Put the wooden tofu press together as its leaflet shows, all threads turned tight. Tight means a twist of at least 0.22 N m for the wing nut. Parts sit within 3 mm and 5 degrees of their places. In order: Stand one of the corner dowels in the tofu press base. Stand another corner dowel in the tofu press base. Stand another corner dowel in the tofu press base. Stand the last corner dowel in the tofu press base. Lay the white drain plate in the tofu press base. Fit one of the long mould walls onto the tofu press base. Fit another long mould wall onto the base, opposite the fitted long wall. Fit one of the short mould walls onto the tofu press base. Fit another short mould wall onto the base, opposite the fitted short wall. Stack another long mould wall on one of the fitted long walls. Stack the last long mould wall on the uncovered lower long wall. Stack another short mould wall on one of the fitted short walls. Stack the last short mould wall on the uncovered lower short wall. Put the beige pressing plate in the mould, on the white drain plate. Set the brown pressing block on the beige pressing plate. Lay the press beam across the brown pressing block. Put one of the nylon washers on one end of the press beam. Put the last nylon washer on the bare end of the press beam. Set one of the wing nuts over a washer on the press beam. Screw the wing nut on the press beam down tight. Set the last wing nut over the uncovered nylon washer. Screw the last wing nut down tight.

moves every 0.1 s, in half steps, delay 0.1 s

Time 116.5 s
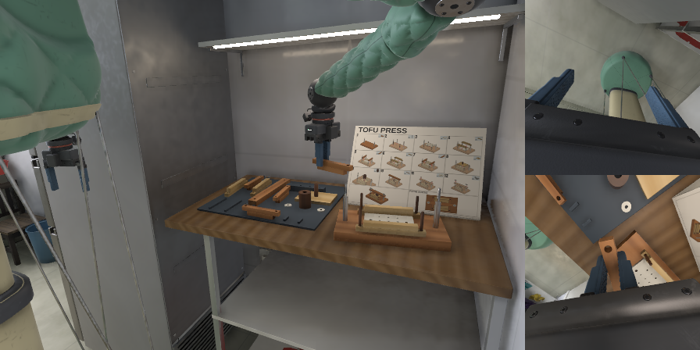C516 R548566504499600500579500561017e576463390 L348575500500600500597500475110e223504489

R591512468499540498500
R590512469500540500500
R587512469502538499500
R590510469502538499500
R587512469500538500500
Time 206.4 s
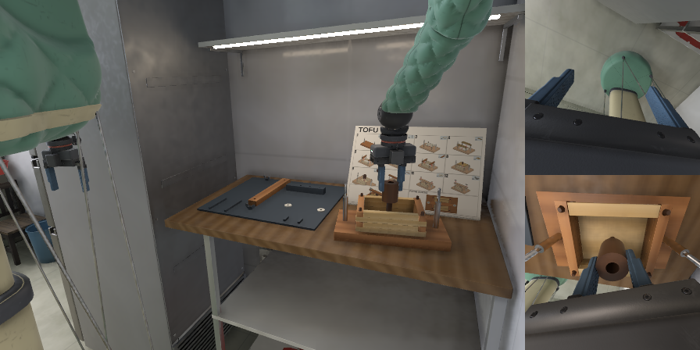C516 R590581481500600500600500496040e576453378 L348575500500600500597500475110e223504489

R498508497
R497520500
R497532500
R499540498
R499540498
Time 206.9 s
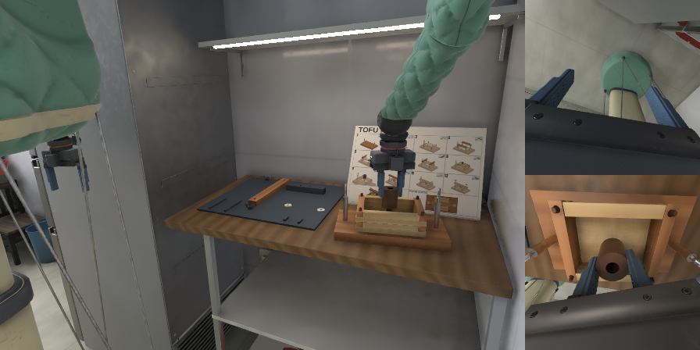C516 R590586481500600500600500496040e576455380 L347575500500600500597500475110e223504489

R499532498
R499520498
R496508498
Re501504514
hold
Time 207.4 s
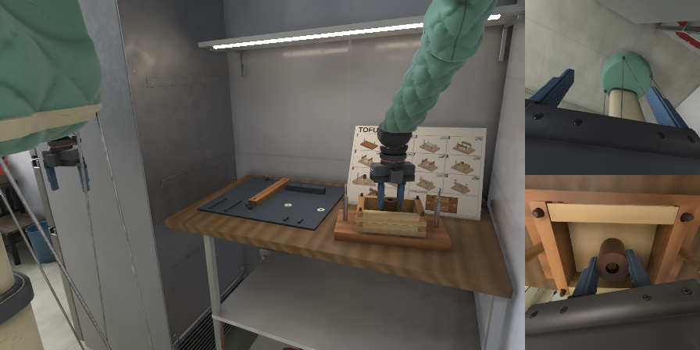C516 R591593481500600500600500496040e576459382 L348575500500600500597500475110e223504489

hold
hold
R499498498500500500513
hold
hold
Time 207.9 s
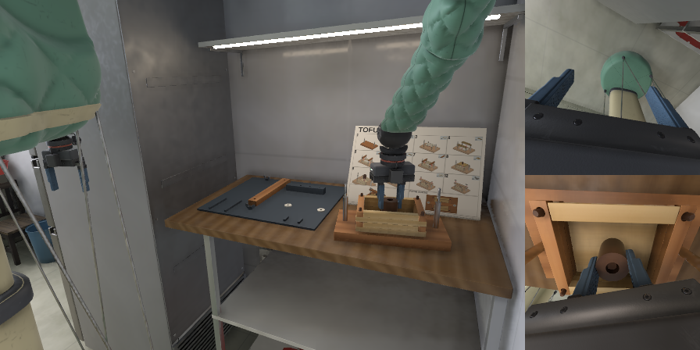C516 R590593481500600500600500496040e576459383 L348575500500600500597500475110e223504489

hold
R497492500
R496466498
R496438498
R492418503
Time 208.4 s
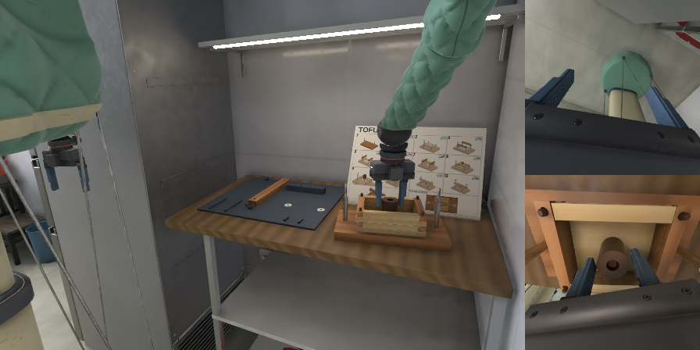C516 R590590481500600500600500496053e576458382 L348575500500600500597500475110e223504489

R481416512501502502500
R457440533500506500500
R434470553500510500500
R417500566500512500500
R417516566500512500500
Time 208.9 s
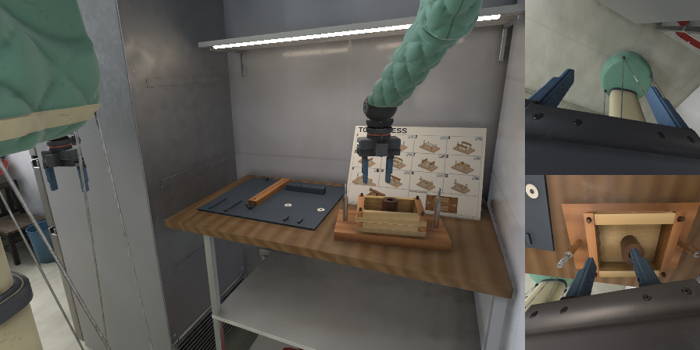C516 R580576489500600501600500491053e576453380 L347575499500600500597500475110e223504489

R415522567500512500500
R413522567500512500500
R411520565500512500500e493554573
R411522565500512500500e490556576
R414520568500512500500
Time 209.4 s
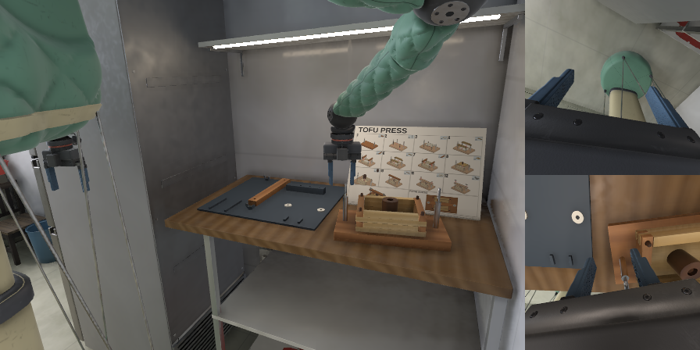C516 R556583509500600500598500479053e575469398 L348575500500600500597500475110e223504489

R414522566500512500500
R417522566502512499500
R413522567500512500500
R414522566500512500500
R414522568502512499500e468554583
